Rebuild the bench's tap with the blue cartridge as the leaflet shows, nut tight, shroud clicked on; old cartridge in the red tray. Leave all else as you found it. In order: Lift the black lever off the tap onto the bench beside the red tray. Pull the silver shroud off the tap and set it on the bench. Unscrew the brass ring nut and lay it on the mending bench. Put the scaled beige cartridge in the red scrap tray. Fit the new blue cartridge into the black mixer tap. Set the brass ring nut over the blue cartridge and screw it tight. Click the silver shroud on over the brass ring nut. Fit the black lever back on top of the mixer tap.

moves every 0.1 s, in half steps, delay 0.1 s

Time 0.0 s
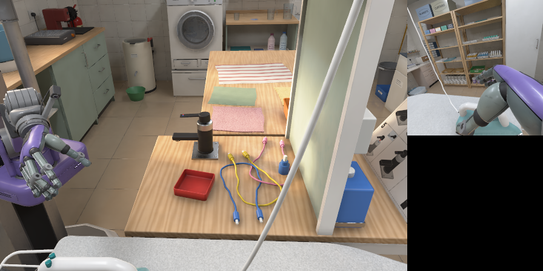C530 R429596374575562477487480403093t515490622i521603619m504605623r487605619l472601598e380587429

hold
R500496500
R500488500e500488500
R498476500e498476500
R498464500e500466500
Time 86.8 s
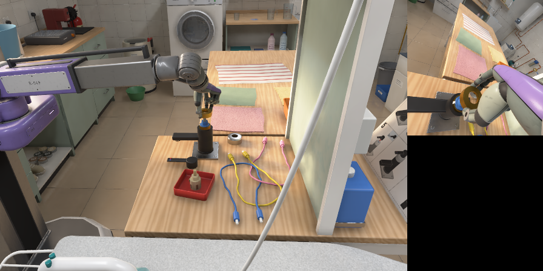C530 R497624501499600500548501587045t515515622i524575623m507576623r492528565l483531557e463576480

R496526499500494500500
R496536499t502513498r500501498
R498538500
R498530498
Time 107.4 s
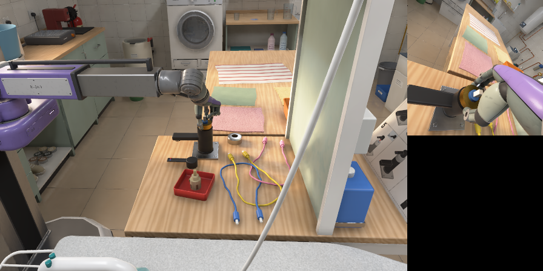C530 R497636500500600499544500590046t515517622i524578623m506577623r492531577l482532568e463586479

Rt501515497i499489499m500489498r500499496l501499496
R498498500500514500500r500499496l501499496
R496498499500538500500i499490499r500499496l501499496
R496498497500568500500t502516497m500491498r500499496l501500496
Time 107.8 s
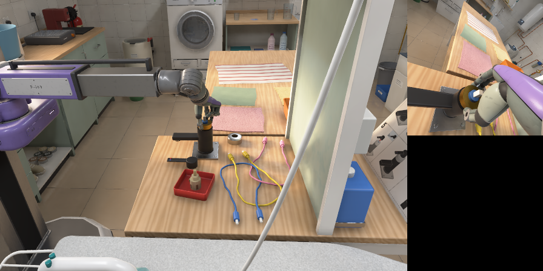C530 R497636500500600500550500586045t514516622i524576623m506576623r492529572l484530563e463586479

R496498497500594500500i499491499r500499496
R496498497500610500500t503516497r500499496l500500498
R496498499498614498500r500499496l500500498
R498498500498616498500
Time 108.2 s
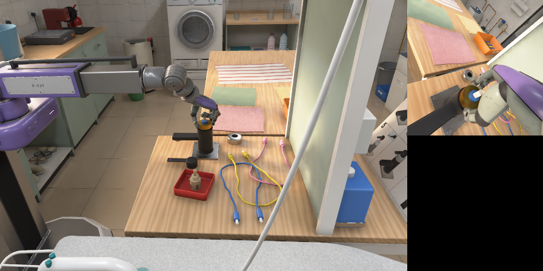C530 R497636500498600501594501535045t514517622i524577623m506577623r492528569l484530559e450587488

R498498502498614498500t503516497r500500496l500501499
R498498500498616500500
R498498500498616500500
R500498500496616499500
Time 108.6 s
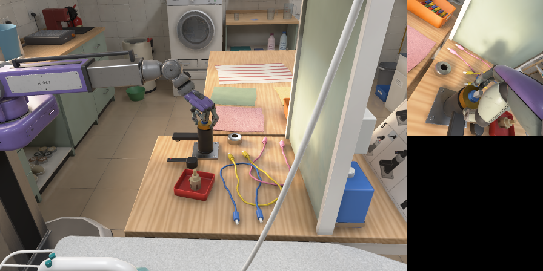C530 R497636500499600501589501455045t515516622i524576623m506576623r492528565l483531557e445587506

R500498500496616499500
R500496500498616500500
R500496500498618502500
R500496500498604502500
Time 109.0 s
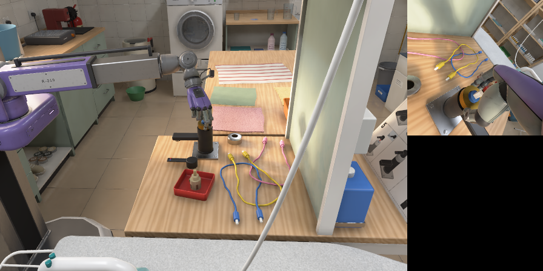C530 R497636500501600501526501403045t514516622i524576623m506576623r492528565l483531557e458587522

R502496500498584502500
R500496498498558502500t502509499i499496500m500495499
R500498498500530502500t501500500i501500500m500499500r500500501
R500498498500498500500t501499500i500501500m500501500r500500501
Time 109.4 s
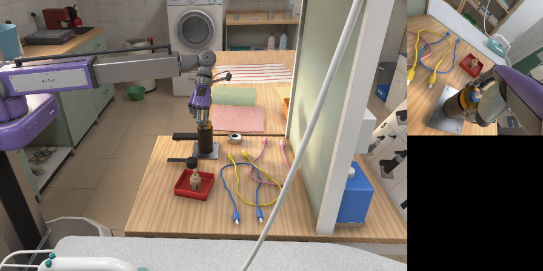C530 R497636500500600500474500404046t513516622i524576623m506577623r492528565l483531557e474587526

R500498498500464500500t501499500r500500499
R498498500500430500500t501499500i500501500m500501500r500500499
R496498499502406500500t500499500i500502500
R496496499500390500500t500496500i500504500m500504500
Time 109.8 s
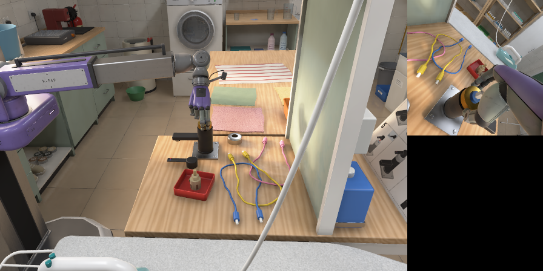C530 R497636500499600500507500400049t515514622i524578623m506579623r492528566l483531557e469587525

R496496497500386498500t500497500
R496498497500384498500t500499500r500500503l500500502
R496498499502384498500t500501500r500500504l499501505
R498498498502384498500r499502508l499500505
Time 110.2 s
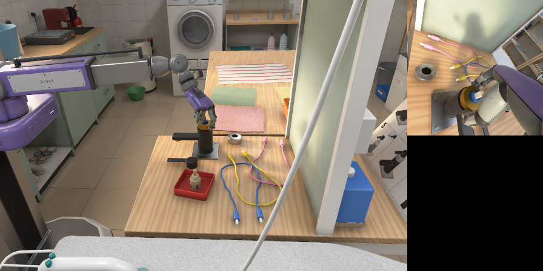C530 R497636500498600499578501437055t515511622i524581623m506582623r492528567l483531558e450587516

R498496498503386496500t500501500l499501509
R499496496503386496500r499503507
R499496496502386498500l500501506
R498498498504386499500t500504500i500497500m500496500r500501503l500501505
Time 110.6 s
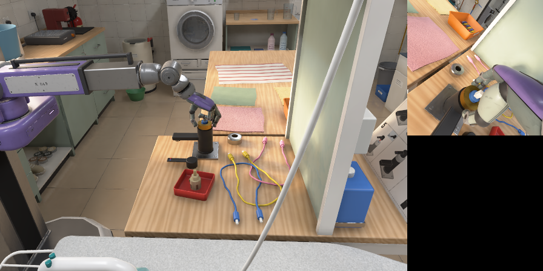C530 R497636500499600498599501515054t515512622i524581623m506582623r491531576l482532567e445587498

R498498500504386501500t500505500i500495500m500494500
R498498498504394501500
R500496498504414501500i499495500m500494500l500500501
R498496498504442501500t500501500i499498500m500497499
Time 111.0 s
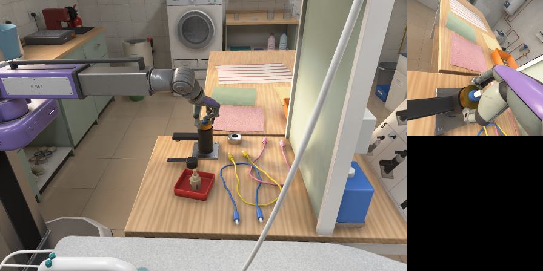C530 R497636500500600499560501580047t515516622i524578623m506578624r491531579l482532570e456587482

R498498498502472500500t500508499i499496500m500495499r500499497l501500498
R496498497t501515497i499493500m500492498r500499496l502499496
Rt501516496i499491499m500491497r500499496
Rt501517496i499489499m500489497r500499496l502499496
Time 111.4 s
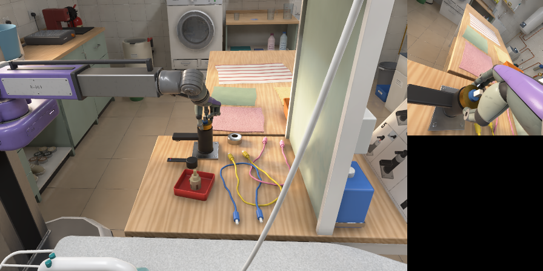C530 R497636500500600499544500590045t515517622i523578623m506577623r491531576l483532568e463587479

R496496499502504500500t501520495i499487498m500486496r500499496l501499496
R496496499500520500500t502531490i499481497m500481494r500499496l501499496
R496496499500542500500t504536487i498479496m500479493r500499496l501499496
R496496499500570500500t505537487i498479496m500478493r500499496l501500497
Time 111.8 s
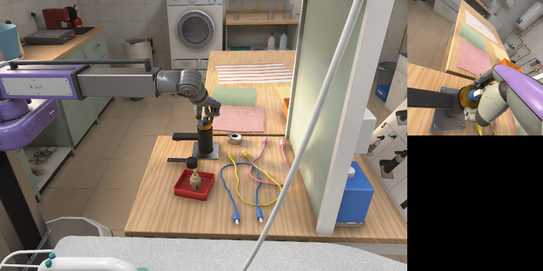C530 R497636500500600500552500585043t513518622i524577623m506576623r492529572l484530563e462587479

R498496500500592500500i497479496r500499496l501500497
R498496500500600500500t507536487r500499496
R496496499500604500500t507537486r500499496l500500498
R496498499498604498500
